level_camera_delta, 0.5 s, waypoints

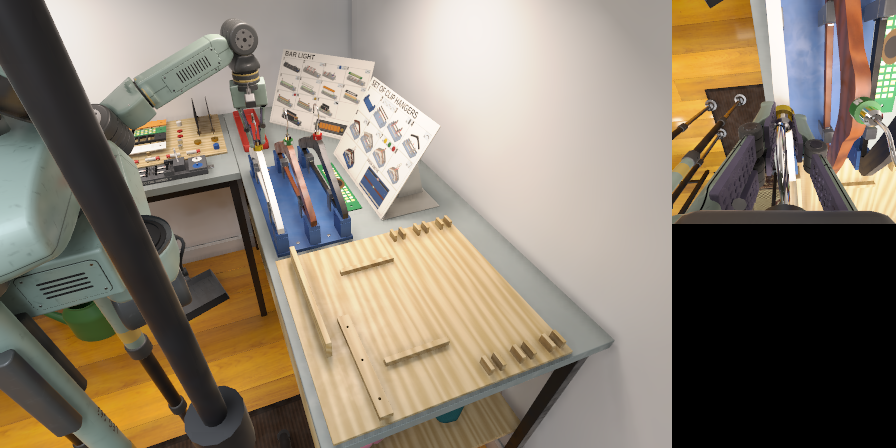R -223 448 919, 0 100 0, 97 0 23, 16. Base. Camera 681, -2 63 77, 100 3 0

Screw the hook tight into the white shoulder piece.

R500500500500501500524 B500500500
